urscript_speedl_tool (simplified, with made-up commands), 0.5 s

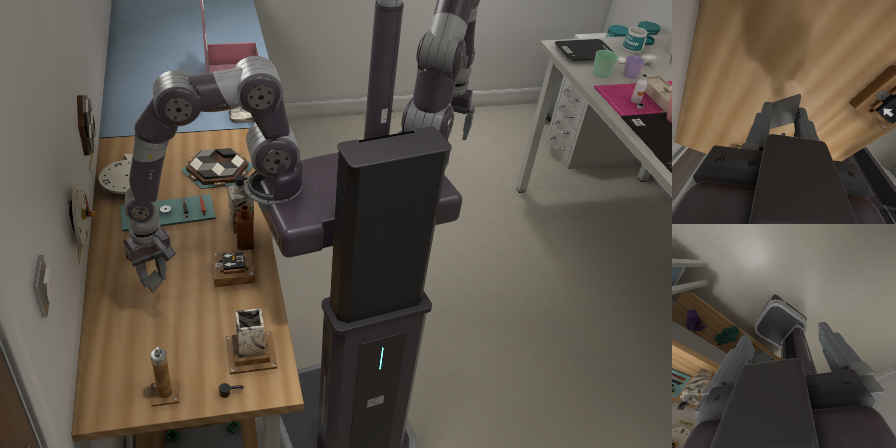R 355 1060 1673, 0 100 0, 93 0 -37, 94. L -382 1224 1230, 1 100 -1, 82 0 57, 35. Base. Camera 1336, 3 64 76, 100 -5 0

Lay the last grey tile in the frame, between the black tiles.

right: speedl(in_tool([0.000, 0.000, 0.000, 0.00, 0.00, 0.00]), a=5)
right: rq_move(0)
left: speedl(in_tool([0.011, 0.014, 0.000, 0.00, 0.00, 0.02]), a=5)
left: rq_move(182)
set_base([0.000, 0.000, 0.000])
